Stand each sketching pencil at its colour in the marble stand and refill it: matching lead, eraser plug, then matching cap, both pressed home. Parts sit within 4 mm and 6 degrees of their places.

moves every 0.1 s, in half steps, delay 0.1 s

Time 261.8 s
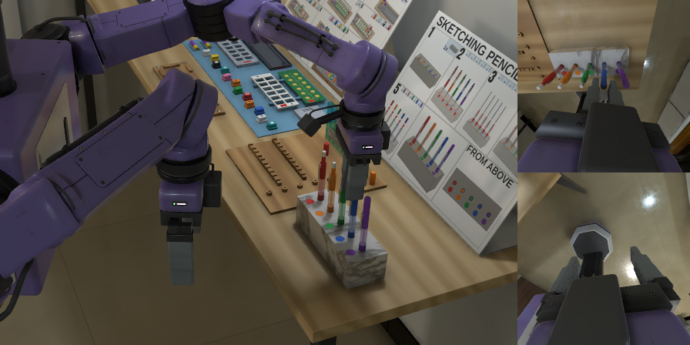C534 R478677470500600500498500400094e430627401 L540699537498600500516500401019e482646598

L501486502
L501464502e498490499
L505450519499490498500
L511450549499476498500
L520468580500462500500
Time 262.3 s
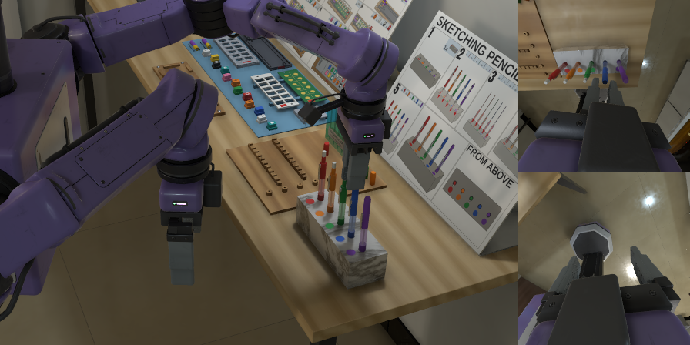C534 R478677470500600500498500400094e430627401 L540693539498600500519500402019e482645598

L525490599500456500500e483492550
L527516605500454500500e486506554
L527532605502452499500e486514554
L525544605502452499500e486520554
L525552605502452499500e485522550
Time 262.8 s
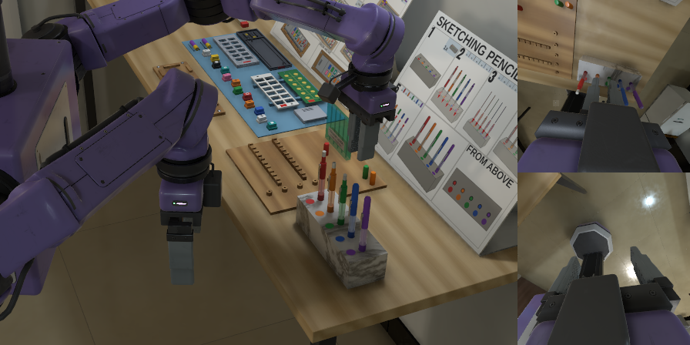C534 R478677470500600500498500400094e430627401 L545694560499600499549500413019e479643608

L525558605502452499500e485526545
L525562605502452499500e486526541
L527562605501452498500e489528536
L525562605501452498500e489530534
L525562605501452498500
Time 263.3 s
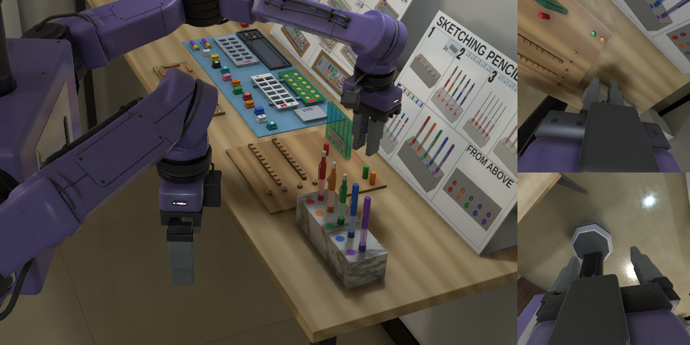C534 R478677470500600500498500400094e430627401 L551706582499600500577501436019e476648618

L524562603500452500500
L522560589500460500500
L515558562500472500500
L509548533501484498500
L504528514
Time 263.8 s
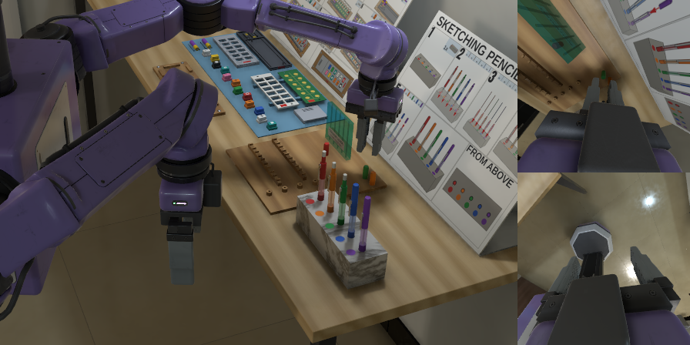C534 R478677470500600500498500400094e430627401 L555719601499600500592501461019e475654621

hold
hold
hold
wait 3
L499516498
L499534498
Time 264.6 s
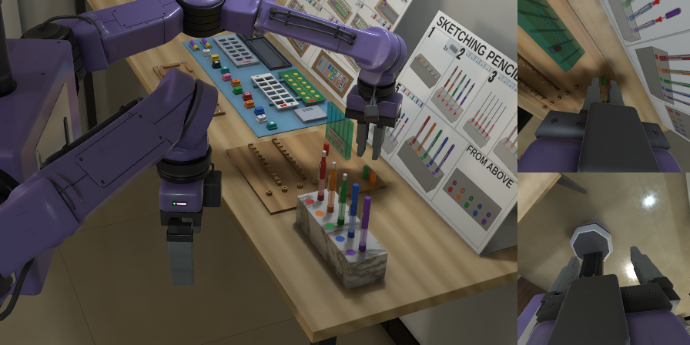C534 R478677470500600500498500400094e430627401 L556722602500600500593500463019e475656622

L499548498
L500548500e504526499
L500534500
hold
hold
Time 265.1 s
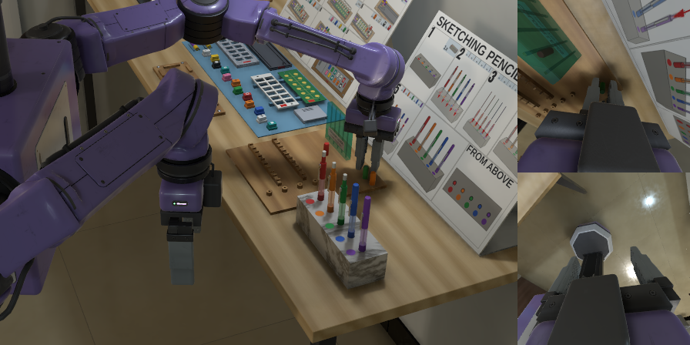C534 R478677470500600500498500400094e430627401 L556730601500600500593500463019e475659621

hold
L499500498500500500481
hold
hold
hold
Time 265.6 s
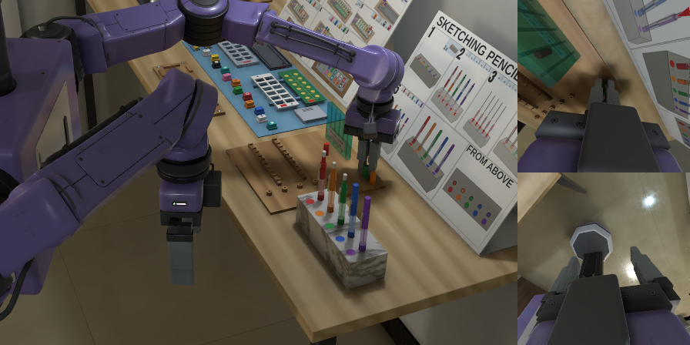C534 R478677470500600500498500400094e430627401 L556730601500600500593500463010e475660621

L498496501
L499478498
L498456494500504500500
L492436469500514500500
L482426443501526502500
L475426418501536502500e496470495
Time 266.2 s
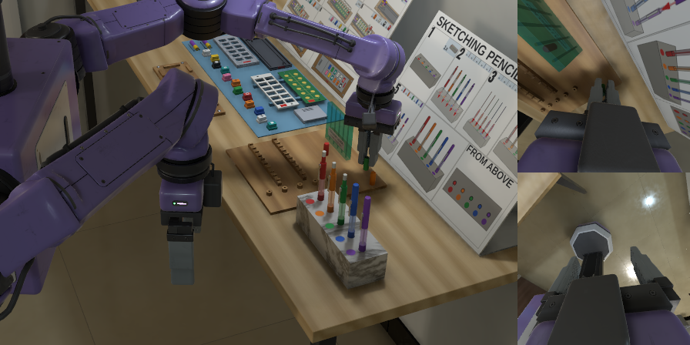C534 R478677470500600500498500400094e430627401 L555723599500600500591500459010e475657622

L472430404501542502500
L471434400499546502500
L470436398498546501500
L470436398498546501500
L468436399500546500500e511476470
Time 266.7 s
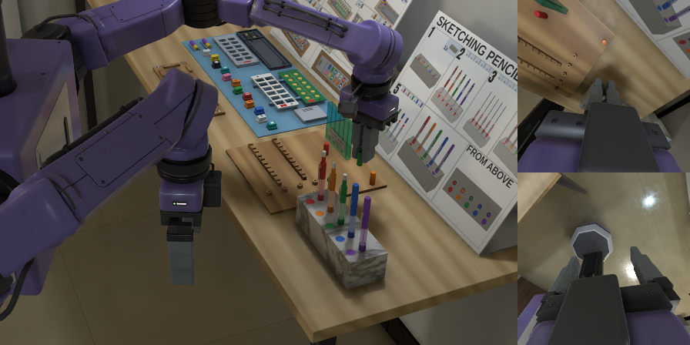C534 R478677470500600500498500400094e430627401 L549708579500600500574500433010e475650619

L470436398501546502500
L471438400501546502500
L472440404500544500500
L473442408500542500500
L476450421500534500500e508482461
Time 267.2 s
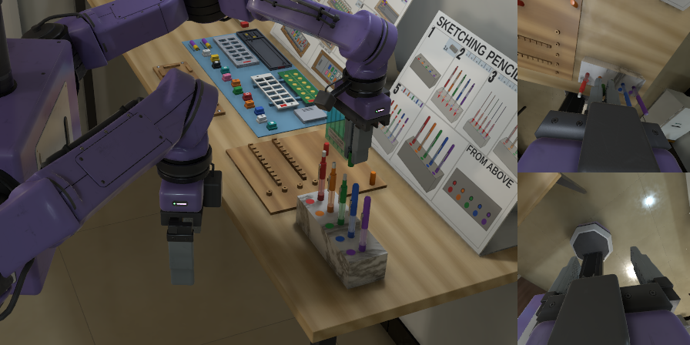C534 R478677470500600500498500400094e430627401 L543695557500600500547500412010e478644611

L481460439498528501500
L490476463498516501500
hold
hold
hold
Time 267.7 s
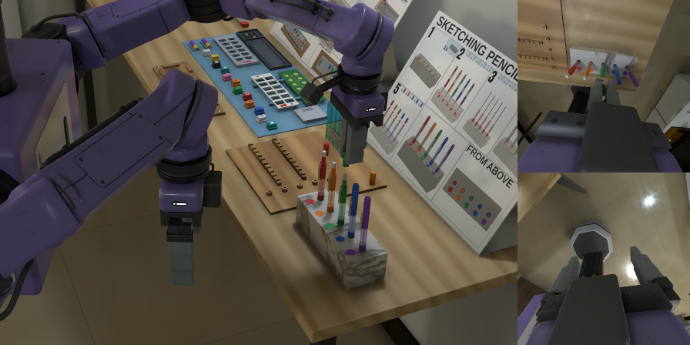C534 R478677470500600500498500400094e430627401 L540688547500600500533500406010e479641605

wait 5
L501514502
L501526502
L499534502
L498530501
L500528500
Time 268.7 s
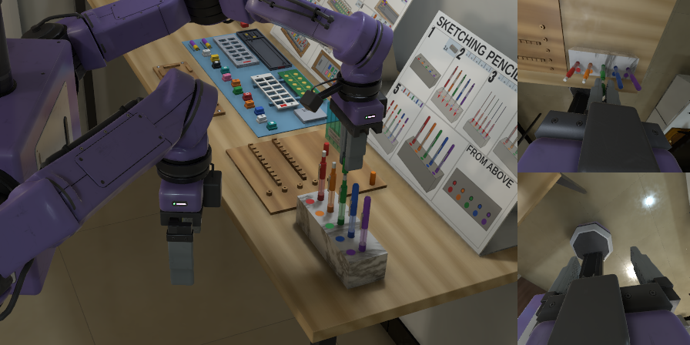C534 R478677470500600500498500400094e430627401 L540692547500600500533500406010e479642605

L500528500
L500528500
L500526500e505516503
L500520500e506516500
L498516501
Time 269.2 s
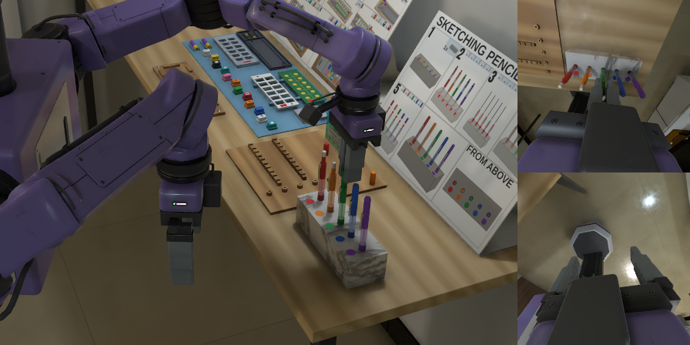C534 R478677470500600500498500400094e430627401 L540698547500600500533500406010e480644606

L500512500
L500514500
L500516500
L501516502
hold
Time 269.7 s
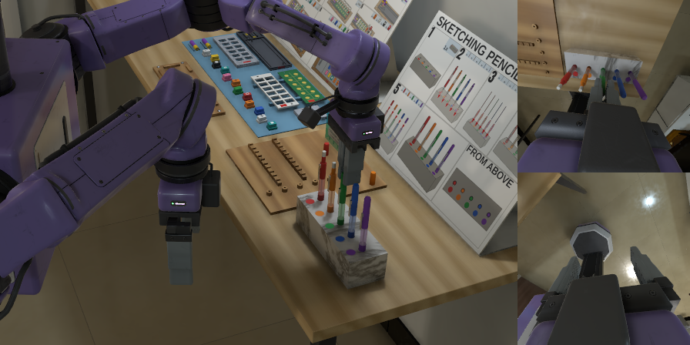C534 R478677470500600500498500400094e430627401 L539699547500600500533500406010e480646606

hold
L502510499
L502500499
L502494499502506501500
L500490500500510500500
hold
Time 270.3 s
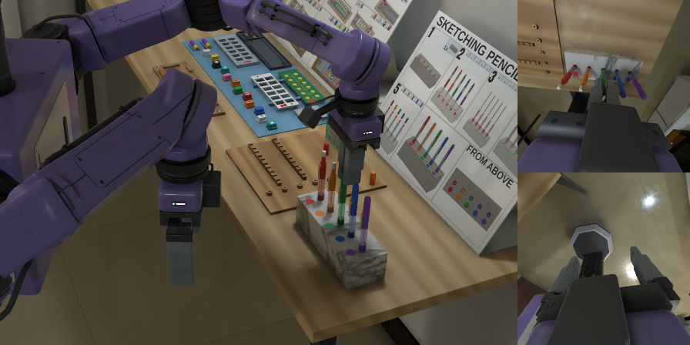C534 R478677470500600500498500400094e430627401 L540699547500600500533500405010e480645606

L498492499500504500500
hold
L500498500
hold
hold
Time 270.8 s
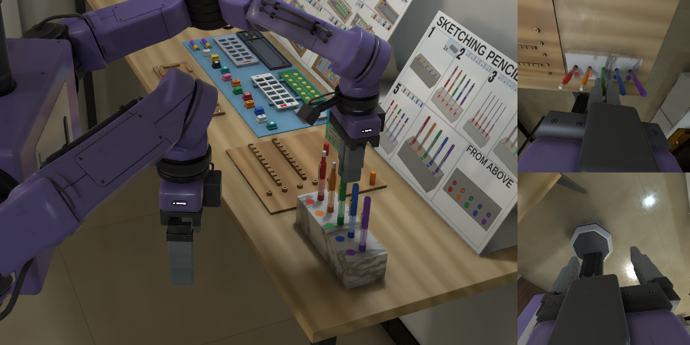C534 R478677470500600500498500400094e430627401 L540698547500600500529501404010e480645606

hold
hold
L499506498
L499510498
L499512498
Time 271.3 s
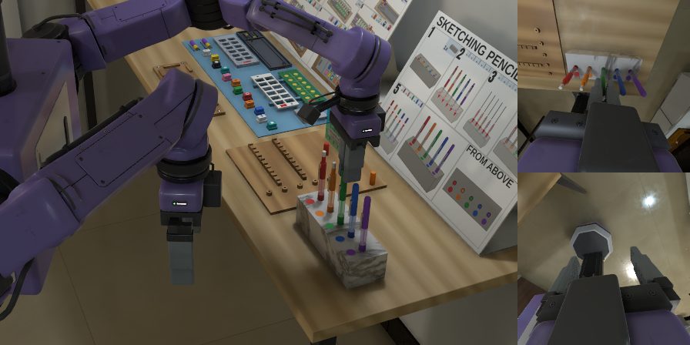C534 R478677470500600500498500400094e430627401 L540698547500600500529500404010e480645606

L500506500
hold
hold
L500502500500500500510
L500502500500500500509
hold
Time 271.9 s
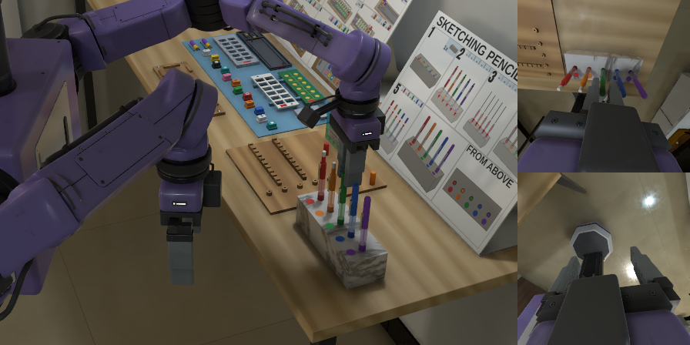C534 R478677470500600500498500400094e430627401 L540699547500600500529501404020e480645606

hold
L498488501
L500470500
L506452513e494486502
L514442536
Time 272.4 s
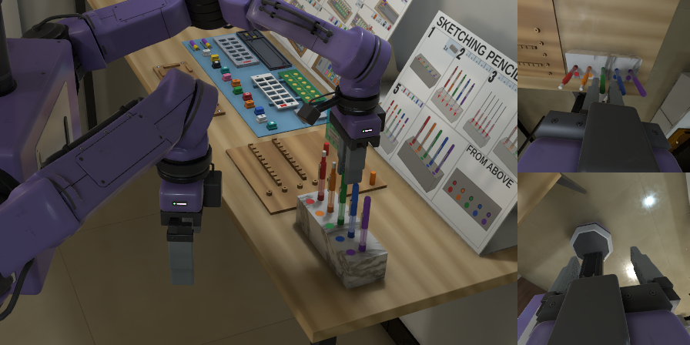C534 R478677470500600500498500400094e430627401 L540696547500600501529501404019e480644606

L526458565
L537486591500502500500
L543520604e494526537
L544542608e494538539
L543556604e497542534
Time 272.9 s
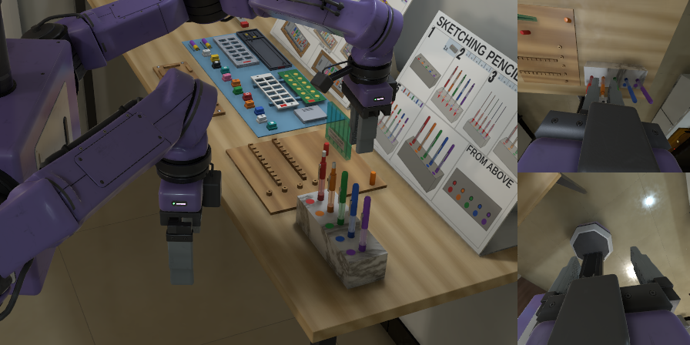C534 R478677470500600500498500400094e430627401 L546692563500600500528500404019e478644610

L540566599500502500500e496542530
L538572593e498544523
L537578589
L536582586
L533584582
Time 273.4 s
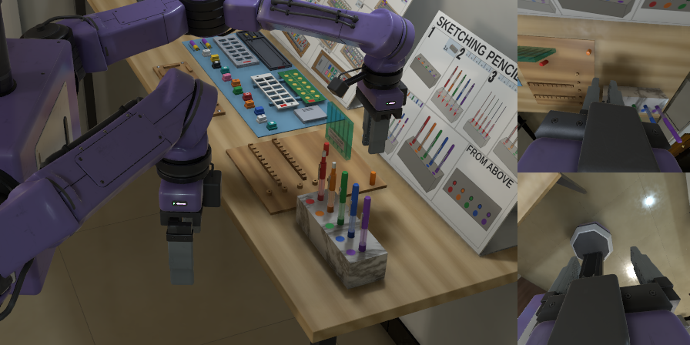C534 R478677470500600500498500400094e430627401 L555707583499600500527500404019e478653616

L527576567
L518566545
L510548522
hold
hold
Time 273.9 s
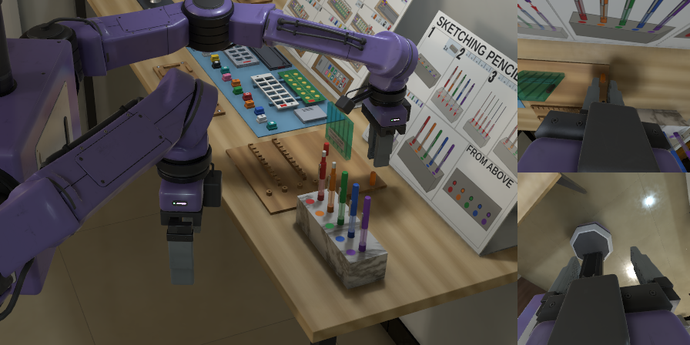C534 R478677470500600500498500400094e430627401 L559721595499600500527500404019e478660616

hold
hold
hold
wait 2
L498516499500502500500e501512502
L498534499e499522502
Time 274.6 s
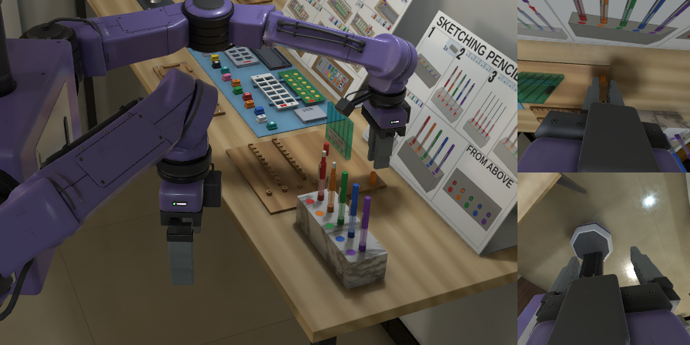C534 R478677470500600500498500400094e430627401 L559722595500600500527500404019e478661616

L498548499
L500548500
L500534500
hold
hold
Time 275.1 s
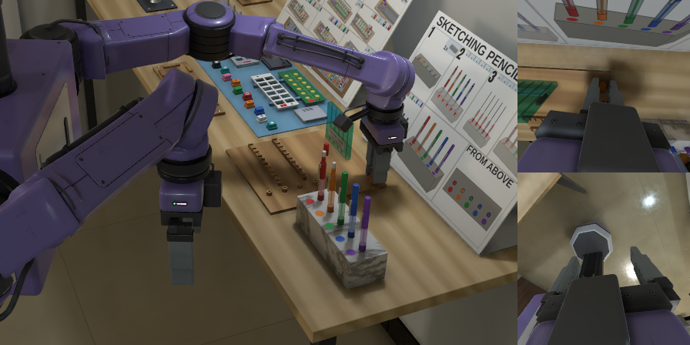C534 R478677470500600500498500400094e430627401 L559730595500600500526500404019e479665616

hold
L498500501500500500481
hold
hold
hold
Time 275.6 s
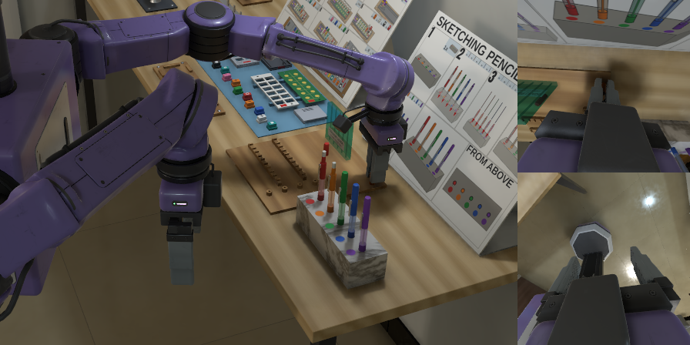C534 R478677470500600500498500400094e430627401 L559730595500600500526500404010e478665616

L500496500
L499478498
L496458495
L485434475
L471422454e488466518
L458418431
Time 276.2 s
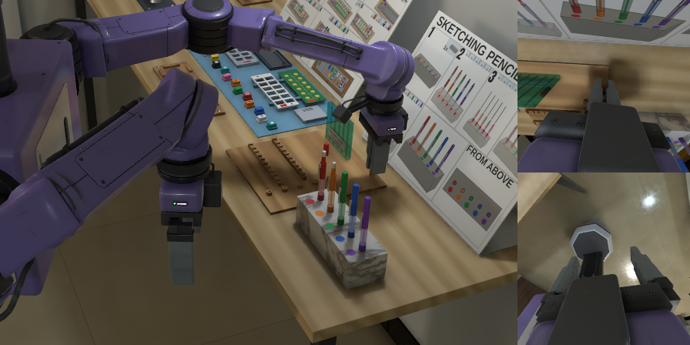C534 R478677470500600500498500400094e430627401 L558723592500600500527500404010e478662617

L451420420
L447420413
L445422411
L445422411e494456493
L445422411e498458486
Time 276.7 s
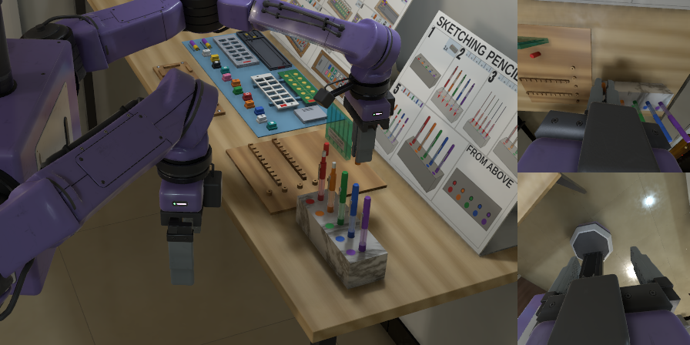C534 R478677470500600500498500400094e430627401 L547706575500600500526500404010e476653619

L448424415
L451428418
L459440433
L467454447
L479474470
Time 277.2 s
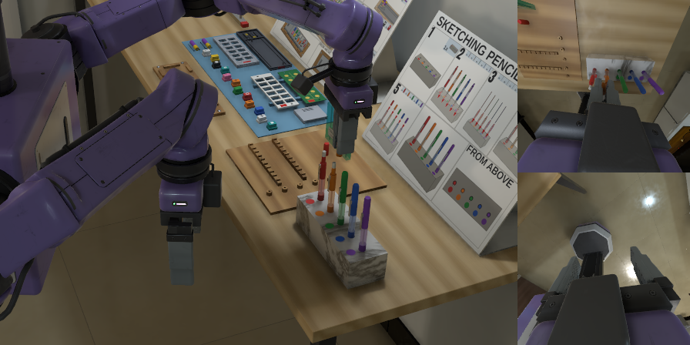C534 R478677470500600500498500400094e430627401 L537691559500600501526501404010e475643616

L492488486
hold
hold
L500500500
hold
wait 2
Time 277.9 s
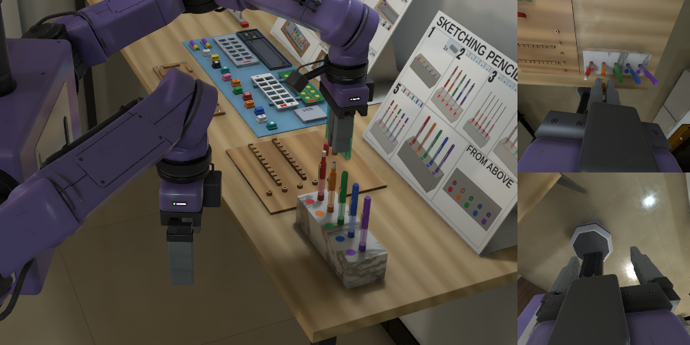C534 R478677470500600500498500400094e430627401 L535689556500600500526500404010e475640614

hold
L500512500
L499524502e502518508
L499532502
L501530502498500501500
L500528500
L499528498
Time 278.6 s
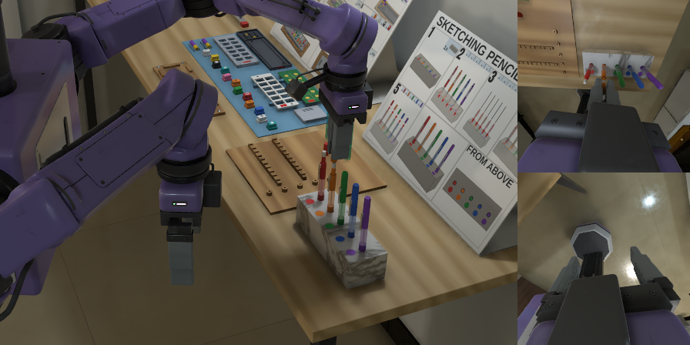C534 R478677470500600500498500400094e430627401 L535693556500600500526500404010e476643615

L499528498
L500524500
L500520500
L500516500
L498512501
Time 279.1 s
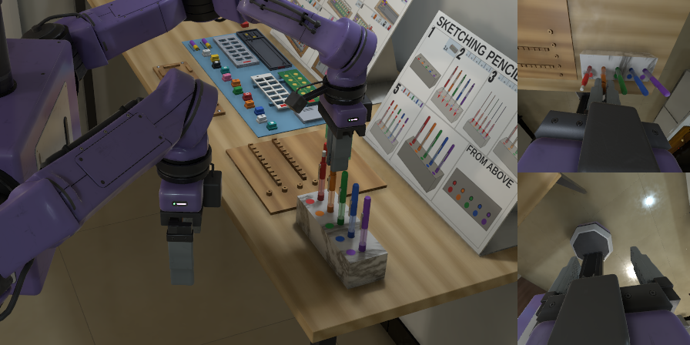C534 R478677470500600500498500400094e430627401 L535699556499600500526500404010e476645616

L498514501
L501516502
L501516502
hold
hold
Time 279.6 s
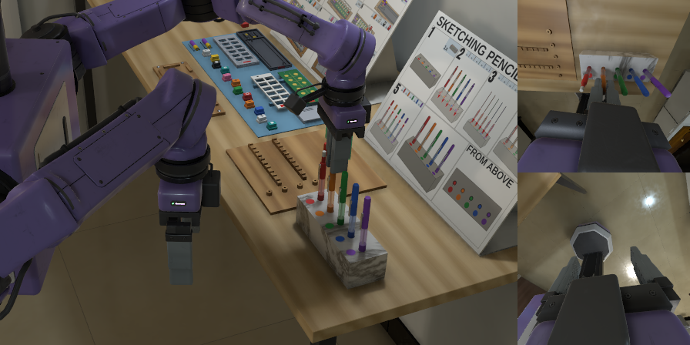C534 R478677470500600500498500400094e430627401 L535699556500600499526499404010e476646616

L500510500
L500500500502500501500
L500494500e503500495
L500490500
L500490500
hold
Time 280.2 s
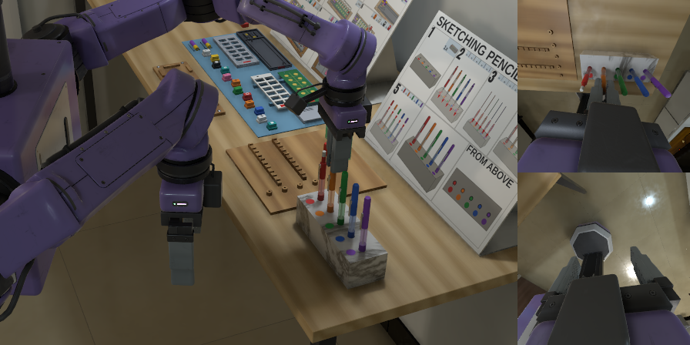C534 R478677470500600500498500400094e430627401 L535699556499600500526501404010e476646615

hold
L500498500
hold
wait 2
L498506501
L498512499
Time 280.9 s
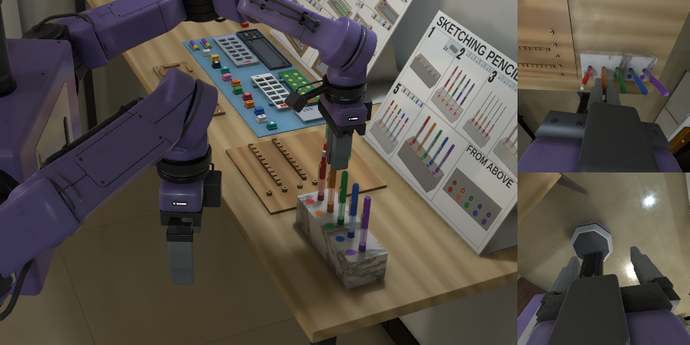C534 R478677470500600500498500400094e430627401 L535697556500600500526500404010e476645615

hold
hold
hold
L500502500501500502510
L500502500501500502509
hold
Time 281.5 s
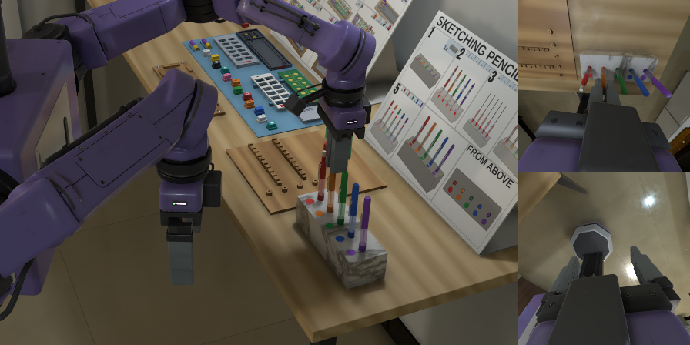C534 R478677470500600500498500400094e430627401 L535699556500600501526501404010e476646615

hold
hold
hold
L500496500
L500474500
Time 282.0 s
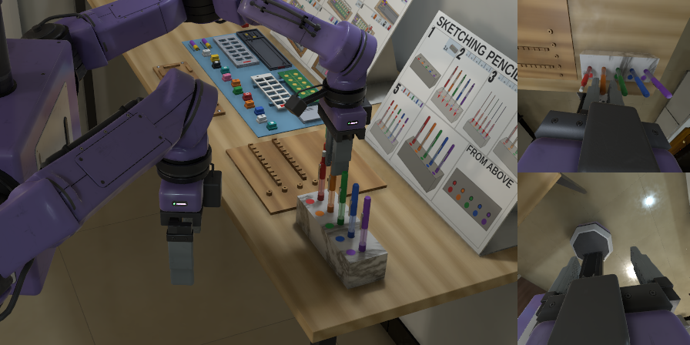C534 R478677470500600500498500400094e430627401 L535699556499600501526501404019e476646615

L500452506
L502444537499498498500e484480519
L504452574500496500500e472492543
L505480611500494500500e465504561
L506506629498492501500e463518568
